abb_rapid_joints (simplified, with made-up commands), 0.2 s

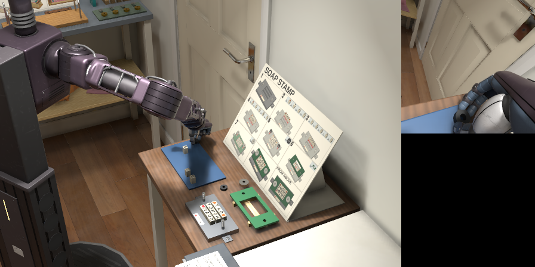R joints 76 97 -117 115 60 -16 29, 343 -371 20, -2 14 -99, 99 13 0, 15, tips 13 24 104, 20 52 105, 5 52 105, -8 34 53, -17 33 48. Torso joints 718. Base. Camera -953 -1270 1140, 68 46 -57, 55 -84 -3
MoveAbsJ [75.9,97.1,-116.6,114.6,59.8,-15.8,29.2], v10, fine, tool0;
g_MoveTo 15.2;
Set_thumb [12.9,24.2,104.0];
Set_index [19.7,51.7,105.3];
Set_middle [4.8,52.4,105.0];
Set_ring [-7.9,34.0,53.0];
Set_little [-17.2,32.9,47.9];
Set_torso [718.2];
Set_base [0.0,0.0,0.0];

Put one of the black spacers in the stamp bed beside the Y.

MoveAbsJ [76.0,98.0,-115.6,115.6,60.7,-16.9,28.5], v20, fine, tool0;
g_MoveTo 0.6;
Set_thumb [13.6,30.2,102.1];
Set_index [19.0,48.5,104.3];
Set_middle [4.8,48.1,103.3];
Set_ring [-7.9,34.0,51.0];
Set_little [-17.4,32.9,46.4];
Set_base [-0.2,-0.1,0.0];
